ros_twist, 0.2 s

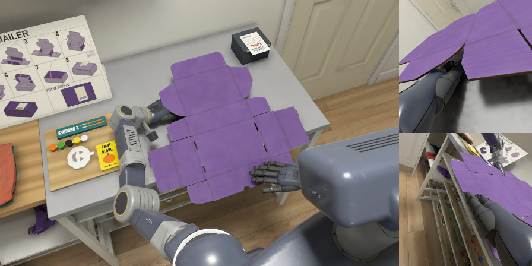R 295 -114 747, 14 15 -98, 63 75 20, 30, tips 56 104 75, 26 143 97, 5 154 101, -17 145 97, -40 123 85. L 671 136 762, 11 -26 -96, -37 89 -29, 29, tips 55 -104 75, 27 -143 96, 4 -152 104, -18 -145 98, -40 -123 85. Base. Camera -16 254 1715, 53 -17 -83, -34 -94 -2

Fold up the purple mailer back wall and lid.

right_twist: {linear: {x: 0.018, y: 0.031, z: 0.096}, angular: {x: 0.08, y: 0.03, z: -0.12}}
right_gripper: {position: 0.029}
right_thumb: {thumb_x: 0.000, thumb_y: 0.000, thumb_z: 0.000}
right_index: {index_x: 0.000, index_y: 0.000, index_z: 0.000}
right_middle: {middle_x: 0.000, middle_y: 0.000, middle_z: 0.000}
right_ring: {ring_x: -0.005, ring_y: 0.000, ring_z: -0.002}
right_little: {little_x: 0.000, little_y: 0.000, little_z: 0.000}
left_twist: {linear: {x: 0.002, y: -0.012, z: -0.002}, angular: {x: -0.02, y: -0.01, z: -0.03}}
left_gripper: {position: 0.030}
left_thumb: {thumb_x: 0.000, thumb_y: 0.000, thumb_z: 0.000}
left_index: {index_x: 0.000, index_y: 0.000, index_z: 0.000}
left_middle: {middle_x: -0.001, middle_y: 0.005, middle_z: 0.002}
left_ring: {ring_x: 0.000, ring_y: 0.000, ring_z: 0.000}
left_little: {little_x: 0.000, little_y: 0.000, little_z: 0.000}
cmd_vel: {linear: {x: 0.000, y: 0.000}, angular: {z: 0.00}}
